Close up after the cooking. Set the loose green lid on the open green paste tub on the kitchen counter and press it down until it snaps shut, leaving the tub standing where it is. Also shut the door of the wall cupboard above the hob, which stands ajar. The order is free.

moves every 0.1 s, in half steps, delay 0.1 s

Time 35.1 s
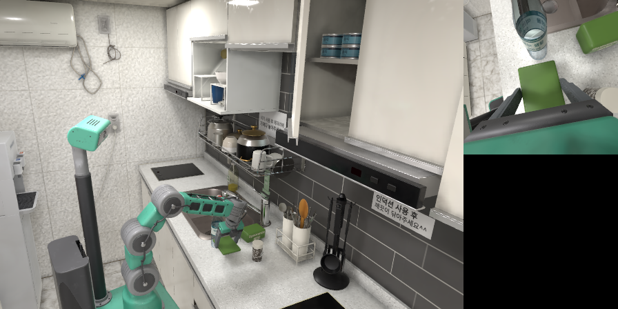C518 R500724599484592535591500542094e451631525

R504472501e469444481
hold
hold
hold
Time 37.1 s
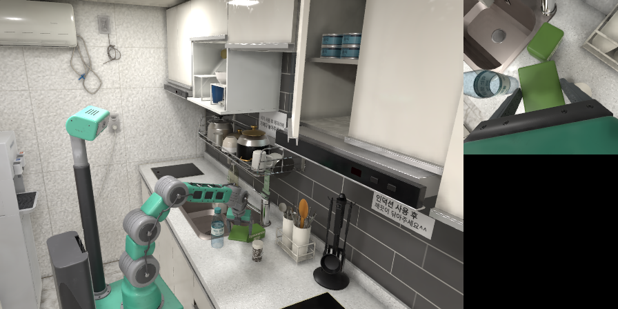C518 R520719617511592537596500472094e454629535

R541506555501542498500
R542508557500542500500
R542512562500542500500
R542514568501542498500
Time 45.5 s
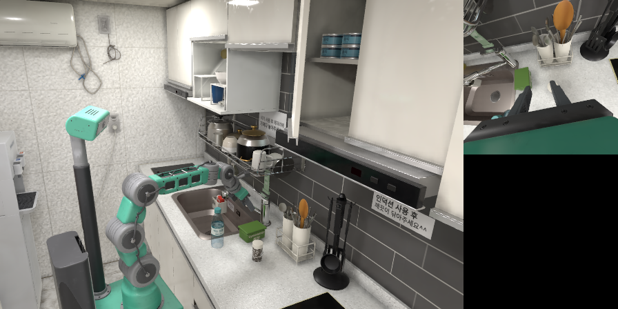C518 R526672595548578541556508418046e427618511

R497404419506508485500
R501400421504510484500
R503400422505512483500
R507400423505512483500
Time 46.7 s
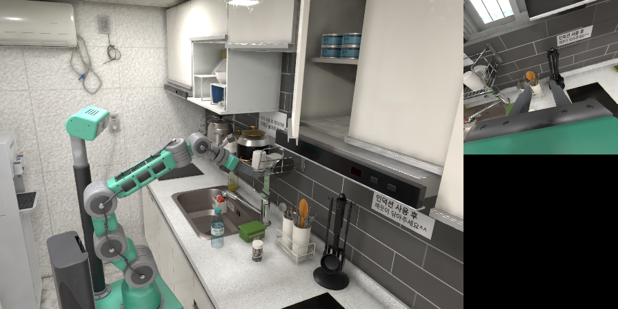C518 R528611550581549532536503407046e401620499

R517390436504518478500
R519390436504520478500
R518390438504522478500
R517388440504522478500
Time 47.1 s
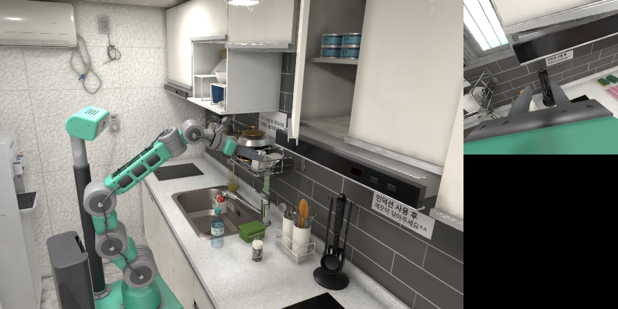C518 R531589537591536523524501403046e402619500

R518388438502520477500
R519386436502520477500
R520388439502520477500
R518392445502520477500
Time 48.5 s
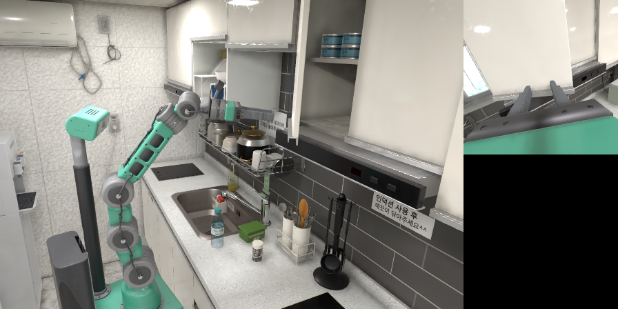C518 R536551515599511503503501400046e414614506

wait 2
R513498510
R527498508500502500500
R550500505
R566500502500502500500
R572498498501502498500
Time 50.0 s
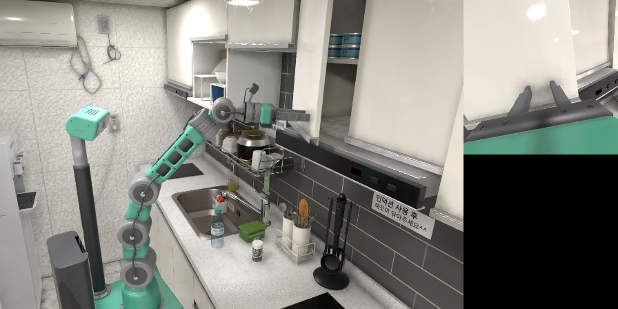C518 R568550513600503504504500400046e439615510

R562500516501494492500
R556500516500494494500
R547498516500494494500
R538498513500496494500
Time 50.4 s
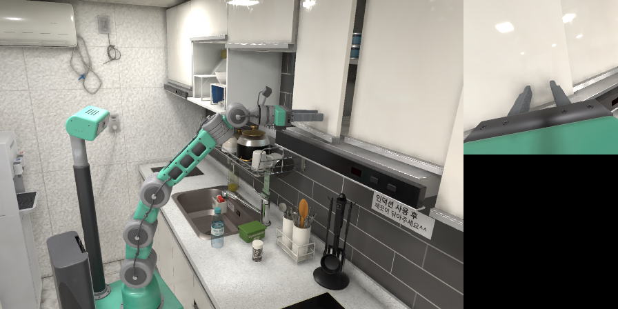C518 R577550516600500508508501400046e449617510

R530498512
R519498507499498497500
hold
hold
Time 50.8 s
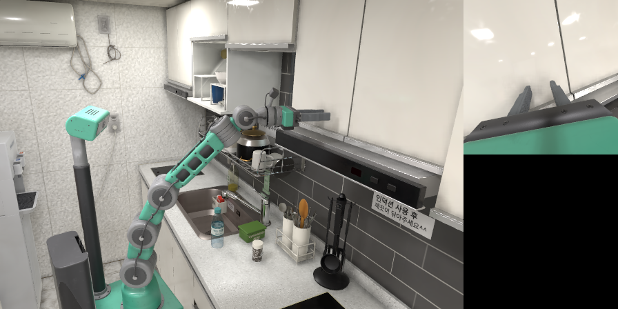C518 R581550517599497510510500401046e452619510

R504498501
hold
hold
hold
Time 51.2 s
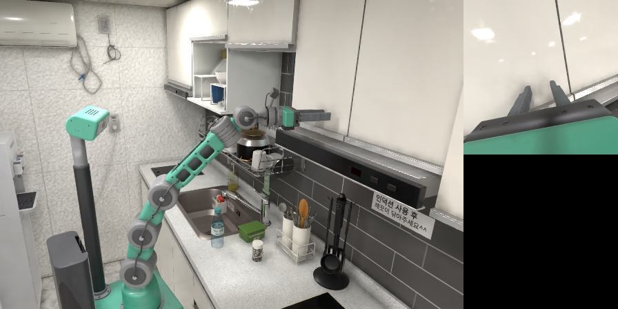C518 R581550517599497510510500401046e452619510

R506498500
R508498501
hold
hold
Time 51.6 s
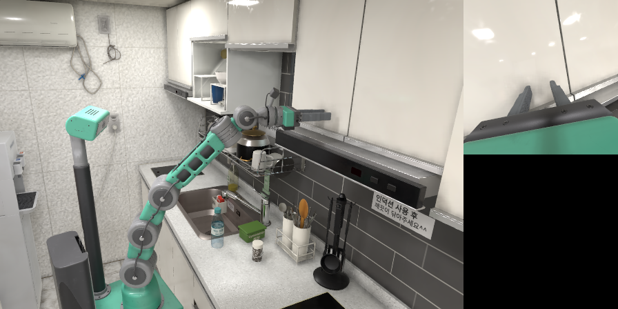C518 R581550517599497510510500401046e453619510

hold
R494500498500500500540
R479500494500500500540
R449498486500500500540
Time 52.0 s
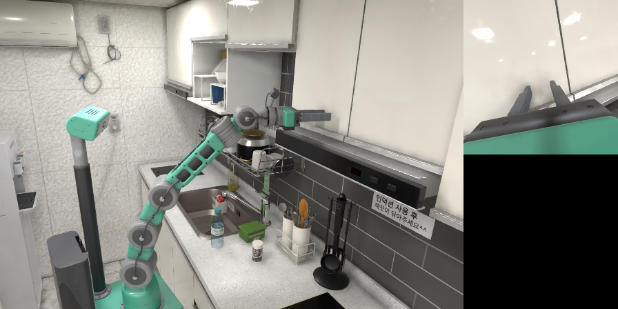C518 R580550516599497510510500401046e450618510

R427498484500500500540
R413500481500500500540
R417502482502500501540
R438504488501500503540
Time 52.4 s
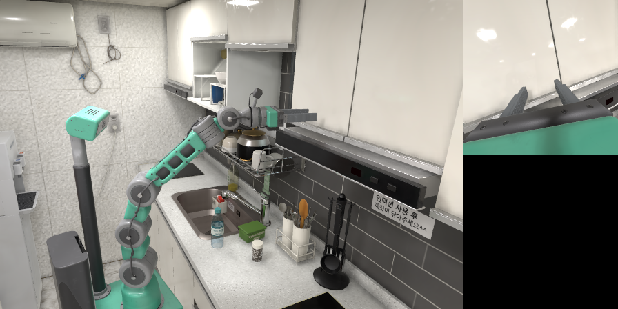C518 R563550512599496510510500401076e431614509

R464502494499500502534
R487502499
hold
R505500504
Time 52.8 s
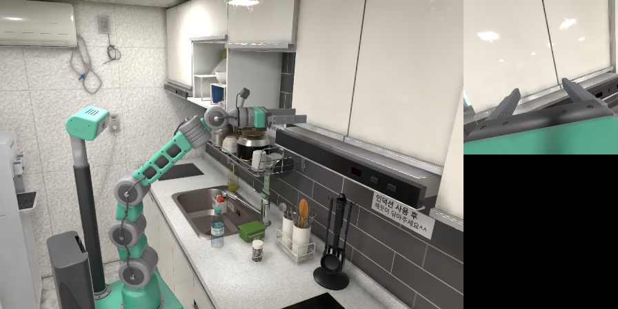C518 R558550511599497510510500401110e426614509

hold
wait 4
R503500503
hold
hold
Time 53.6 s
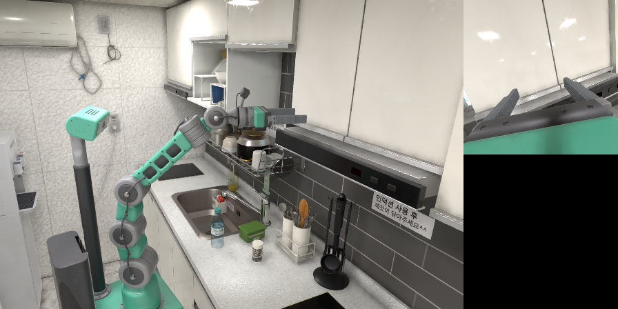C518 R557550511599497510510500401110e426614509

hold
R507502503
hold
hold
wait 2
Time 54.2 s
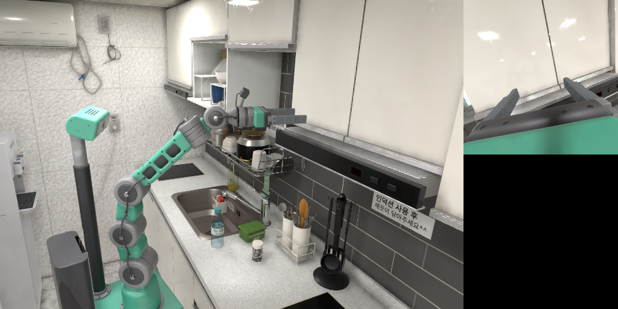C518 R557550511599497510510500401110e426614509

hold
hold
hold
hold
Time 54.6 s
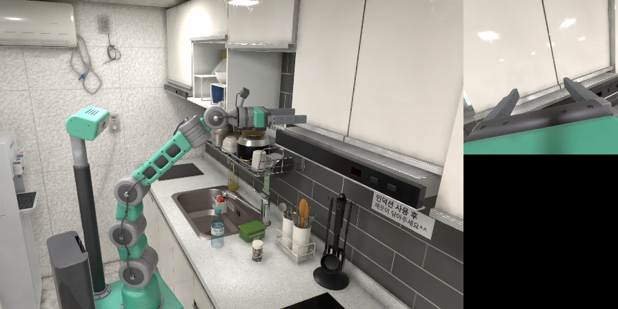C518 R557550511599497510510500401110e426614509

hold
hold
hold
hold
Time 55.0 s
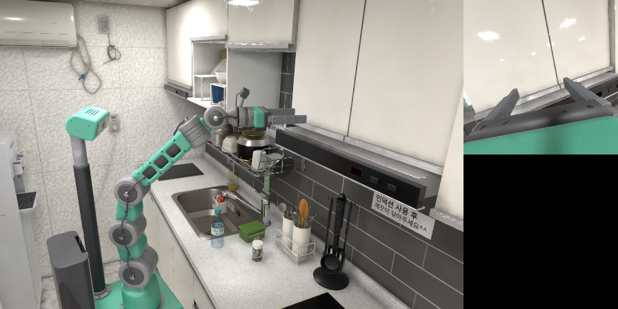C518 R557550511599497510510500401110e426614509

done
